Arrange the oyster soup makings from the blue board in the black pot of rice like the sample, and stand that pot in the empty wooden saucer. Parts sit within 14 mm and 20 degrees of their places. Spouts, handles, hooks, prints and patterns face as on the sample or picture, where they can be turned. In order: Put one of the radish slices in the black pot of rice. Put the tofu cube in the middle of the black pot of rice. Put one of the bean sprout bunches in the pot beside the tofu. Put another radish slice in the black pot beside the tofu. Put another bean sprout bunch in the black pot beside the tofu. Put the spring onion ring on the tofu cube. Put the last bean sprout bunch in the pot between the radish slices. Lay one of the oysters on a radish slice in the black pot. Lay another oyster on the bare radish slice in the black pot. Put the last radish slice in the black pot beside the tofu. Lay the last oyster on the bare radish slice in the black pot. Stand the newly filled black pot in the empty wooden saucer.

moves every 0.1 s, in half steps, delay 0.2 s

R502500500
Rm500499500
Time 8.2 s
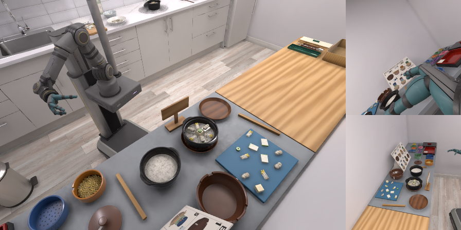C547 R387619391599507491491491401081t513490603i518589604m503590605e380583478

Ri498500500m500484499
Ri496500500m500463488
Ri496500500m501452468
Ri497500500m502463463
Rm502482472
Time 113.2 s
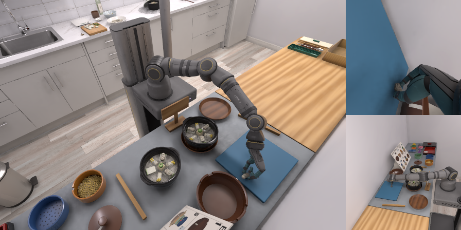C547 R570672330455587480541500409008t513525605i513554606m505537562e538609427

R498472500
R492446499
R476420499
R448414501500502500500
R414428503
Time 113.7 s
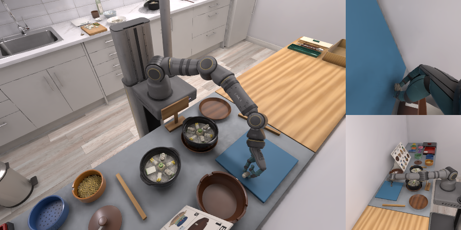C547 R570668330455587480541500409007t513526605i513553606m505537559e538606428

R388452506500504502500e483426538
R372470506e478430533
R366482507500504500500
R364486507500504500500
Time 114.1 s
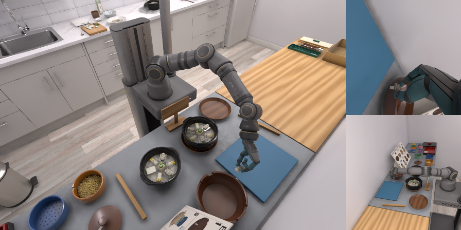C547 R557655331455587480540500408006t513526605i513553606m505537559e536593433

R362490508
R364490507500504502500
R364490505
R366488505500504500500
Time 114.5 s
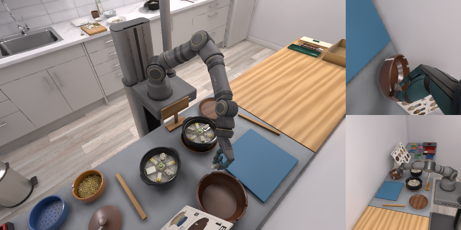C547 R534652332454587480538499408006t513526605i513553606m505537559e530581436

R364488505500504500500
R366488507
R366488507502504502500
R366490507
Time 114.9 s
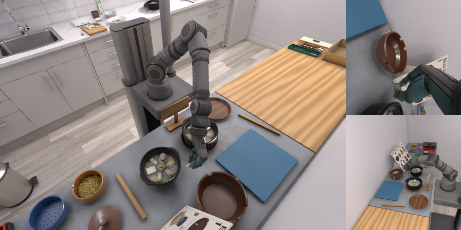C547 R510650333454587481537499407006t513526605i513553606m505537559e520570434

R368502507500504500500
R374522506500504500500
R400542503
R436558502
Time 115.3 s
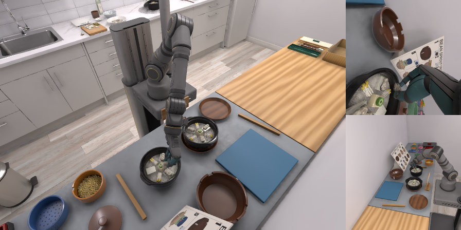C547 R487649335453587483535500406006t513526605i513553606m505537559e505562431

R470562500
R490552501
R498536500
hold
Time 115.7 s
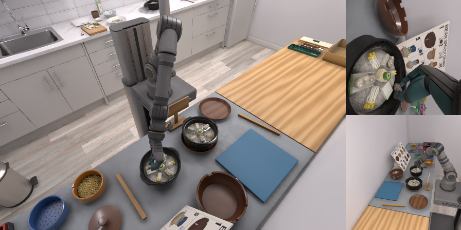C547 R473658336453587483534500406006t513526605i513553606m505537559e497562423

hold
hold
Rt502505498i500496498m500500499
hold
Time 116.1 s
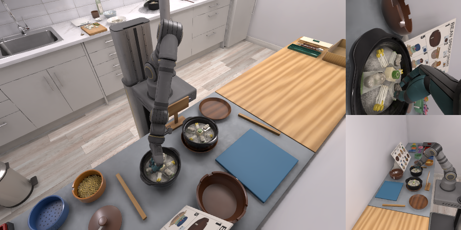C547 R473662336453587483534500406006t513526605i513553606m505537559e497564420

hold
hold
R502500498
hold
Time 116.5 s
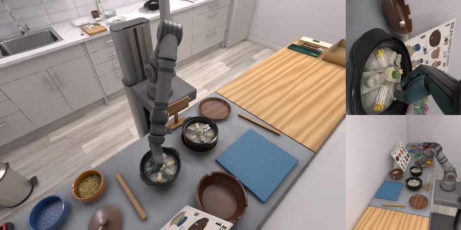C547 R473662336453587483534500406006t514526605i513553605m505537559e497564420

Rt499505499
hold
hold
Rt500503500i500498500
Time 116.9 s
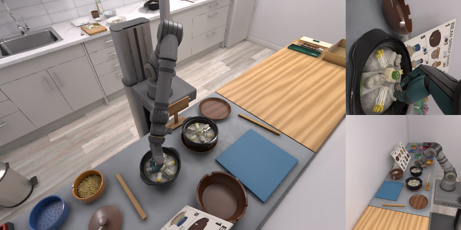C547 R473662336453587483534500406007t514526605i513553605m505537559e497564420

R500502500t501500500i500501500
R500498500t501499500
R500494500t501498500i500501500
R504478501t501498500i500502500
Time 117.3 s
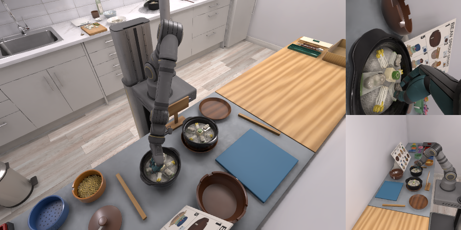C547 R473662336453587483534500406008t514525605i513554606m505537559e497564420

R508458503t500497500i500503500
R515434504t500495500i500505500m500500501
R517422506t499495500m500500502
R515440504
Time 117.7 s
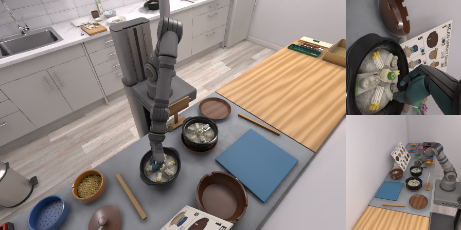C547 R474659336453587483534500406010t514523605i513556605m505537559e497562422

Rm500500502
R502490500m500500502
R500498498
Rt499500500
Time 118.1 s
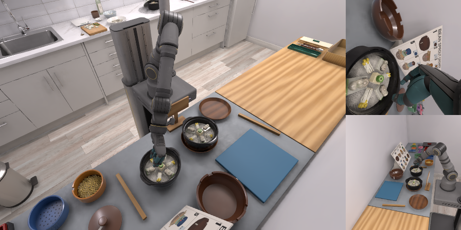C547 R477649337453587483534500406017t514519605i513560606m505537560e498559430

hold
Rt499497500i500505501m500500504
Rt500488501i500514501m500501517
Rt500478500i502522500m499518536
Rt500475498i503523498m497546538
Rt500481497i505517497m499546526
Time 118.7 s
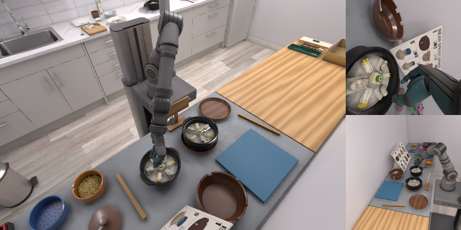C547 R476648337453587483534500406023t513515605i513565606m505536567e498559430

Rm500534509
Ri502503499m501517500
Rm500509500
hold
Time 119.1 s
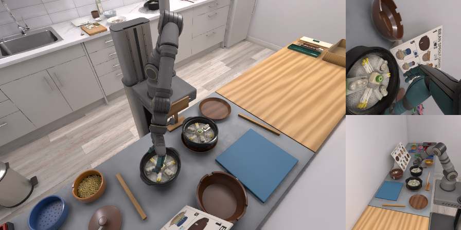C547 R476648337453587483534500406080t513491603i517588604m503581606e498559430

hold
hold
R504500498 B499499500
R506500497 B498498500
R508500497 B497498500
